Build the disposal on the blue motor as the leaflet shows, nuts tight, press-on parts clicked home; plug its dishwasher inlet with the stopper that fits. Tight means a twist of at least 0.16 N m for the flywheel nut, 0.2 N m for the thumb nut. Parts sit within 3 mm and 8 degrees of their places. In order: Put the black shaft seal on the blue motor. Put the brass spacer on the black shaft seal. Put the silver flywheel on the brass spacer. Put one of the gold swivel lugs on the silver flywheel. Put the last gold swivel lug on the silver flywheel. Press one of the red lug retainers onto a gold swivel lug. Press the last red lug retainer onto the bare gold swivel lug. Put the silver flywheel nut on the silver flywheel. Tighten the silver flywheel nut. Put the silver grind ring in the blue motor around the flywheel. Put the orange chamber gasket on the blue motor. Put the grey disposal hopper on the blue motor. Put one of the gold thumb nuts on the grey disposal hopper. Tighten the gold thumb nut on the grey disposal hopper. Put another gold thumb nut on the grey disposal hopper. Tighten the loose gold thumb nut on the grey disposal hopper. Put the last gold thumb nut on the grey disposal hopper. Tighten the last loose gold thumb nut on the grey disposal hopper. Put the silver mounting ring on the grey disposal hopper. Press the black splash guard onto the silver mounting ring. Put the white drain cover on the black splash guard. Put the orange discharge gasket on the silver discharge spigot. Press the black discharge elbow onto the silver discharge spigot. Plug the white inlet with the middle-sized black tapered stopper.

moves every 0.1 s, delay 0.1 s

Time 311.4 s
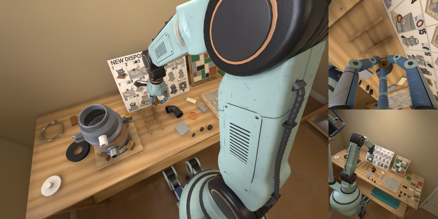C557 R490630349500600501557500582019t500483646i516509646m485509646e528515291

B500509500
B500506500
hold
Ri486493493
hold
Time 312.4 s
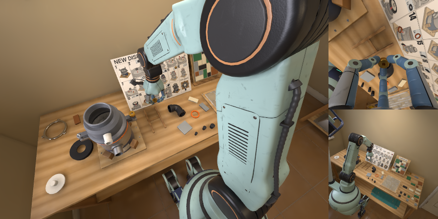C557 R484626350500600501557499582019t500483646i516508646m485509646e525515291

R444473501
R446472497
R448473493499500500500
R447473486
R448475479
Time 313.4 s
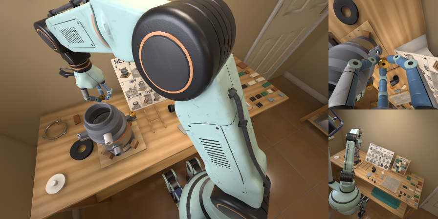C557 R433602333501600501557499582019t500483646i516509646m484508646e505523289

R497500495
R500500500
hold
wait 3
R501500500
hold
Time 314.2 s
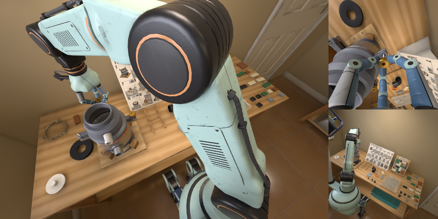C557 R431602330500600500557500582019t500483646i516509646m484508646e504523288

hold
hold
R500501500i487493493m513492492
R500503500
R500505501
R500505501
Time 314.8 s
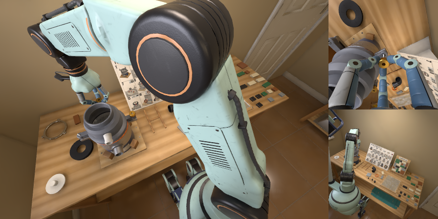C557 R431603330500600500557500582019t500483646i516509646m484508646e504522288

R500505501
R500505501
R500505500
R500505500
R500505500
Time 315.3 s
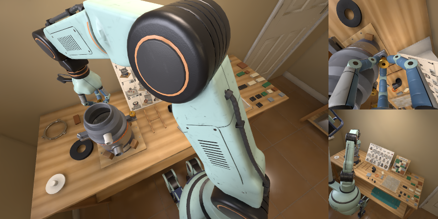C557 R431606331500600500557500582019t500483646i516509646m484508646e504523288

R500505500t500509496i489493495m511493495
R500505500t500507497i491494496m509495496
R500505500
hold
R500500500t500510496i489493494m512493494
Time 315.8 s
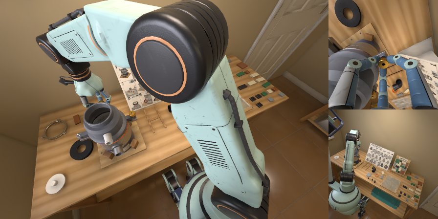C557 R431608331500600500557500582020t500483647i516509646m484509646e503523289

hold
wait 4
R500500501500523499500
R500500501500543499500
R500500501500532500500t500511495i488494494m513492493
Ri487494494
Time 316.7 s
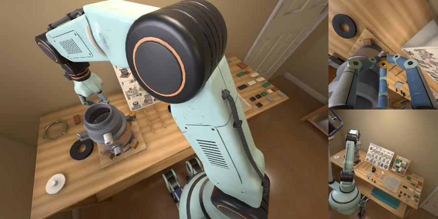C557 R431608331501600500583500555019t500483647i516508646m484509646e503524289

R500500501500502500500m513491493
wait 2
Rt500509496i490495495m510493495
Rt500503499i497498499m504498499
Rt500499500i501501500m499501500
Rt500497500i503502500m497502500
Rt500495500i504503500m496503500
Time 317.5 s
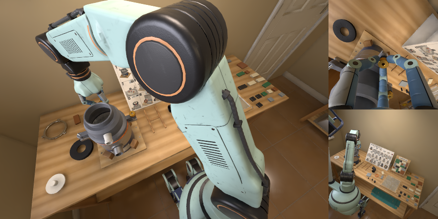C557 R431608331500600500586500552021t500482647i516508647m483509647e503524289

Rt500482499i514509500m485509499
Rt500481499i515509500m483510499
Rt500486500m486508500
Rt500495500m489505500
Rm492502500
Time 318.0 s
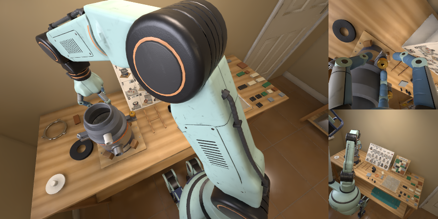C557 R431608331500600500585500552056t500463646i530517646m470519646e503524289

Rm493501500
R500498498m494500500
R500494498
R500485498m495498500
R500478498
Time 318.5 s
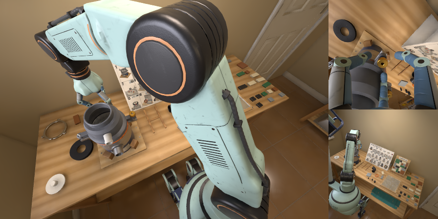C557 R431606331500600500585500552063t500462647i533519646m465523646e503524288

R500484498m497496501
hold
Rm499497501
Rm500496500
R499500503501497500500t500493500i506504500m494500500
R499501519503481499500t500481500i517510500m482507499
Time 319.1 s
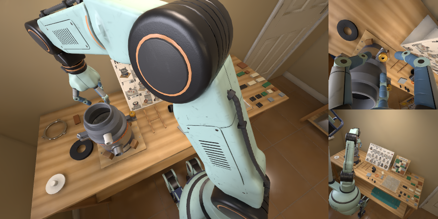C557 R431601331500600500585500552063t500462647i533519646m463521647e504523288

R499502538506463499500t500470500i526515500m473516499
R498503548507455498500t500465500i532519500m470520499
R498504547507454496500t500473499i522513500m481514499
R499508540506459496500t500487499i514508499m491508499
R499512532505468496500t500495499
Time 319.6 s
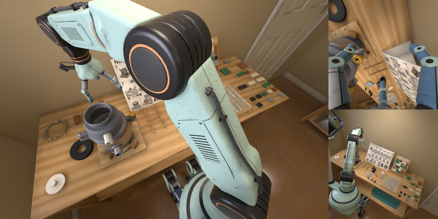C557 R430602349501600509538491592140t500423647i566538647m431539647e500529294

R499509519504482498500
hold
R501500500501499500500
R500499499500500500500
hold
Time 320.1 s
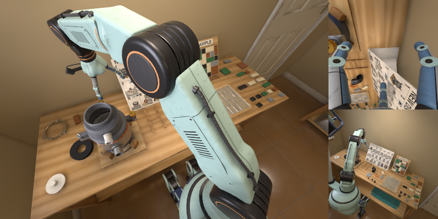C557 R430605359501599514508486599142t500418646i571541647m429541646e498533298

hold
R496500491
R496500483
R515500483
R533499491
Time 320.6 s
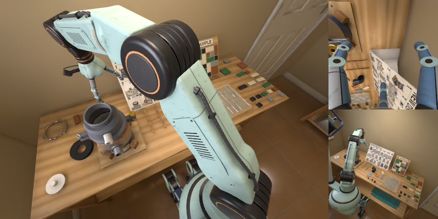C557 R429605355501599514509486599142t500418646i571541647m429541646e498532296

R525501513
R496499529t500490497
R476502512t500497499
R476503483
R505499473t500501500
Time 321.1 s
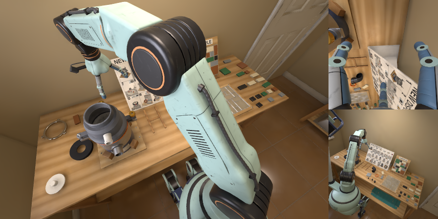C557 R432605359501599513509487599142t500417646i571541647m429541646e499532297

R530498486
R523501513
R497500529t500490497
R477502511t500497499
R477502482
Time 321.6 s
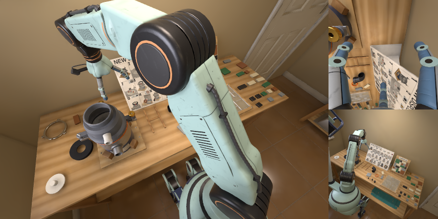C557 R434605359501599514509486599142t500418646i571541647m429541646e500530298

R505499474t500501500
R530498487
R524501513t500495499
R497500529t500490497
R477502511t500497499
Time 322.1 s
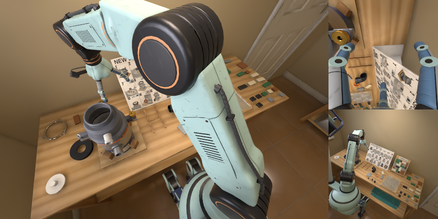C557 R436605356501599514510486599142t500420647i571541647m429541646e502527295

R477502482
R504499474t500501500
R530498486
R524501513
R497500529t500490497
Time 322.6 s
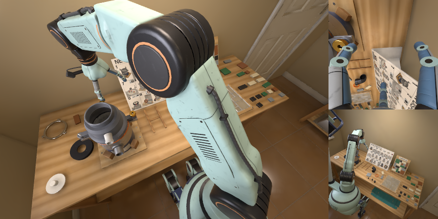C557 R435605353501599514510485598142t500426649i571541647m429541646e503527294

R477502511t500497499
R477502482t500499500
R505499474
R530498486
R524501513
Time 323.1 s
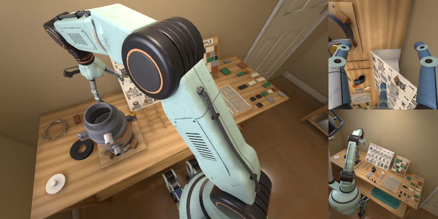C557 R431605354501599515510485598142t500423648i571541647m429541646e501529295

R497500530t500490496
R477502512t500497499
R477502482
R505499473t500501500
R530498486t500501500
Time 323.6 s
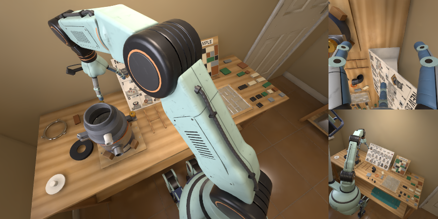C557 R430606356502599514509486599142t500417646i571541647m429541646e499532296

R523501513
R496500529t500490497
R477502512t500497499
R478502482
R505499473t500501500
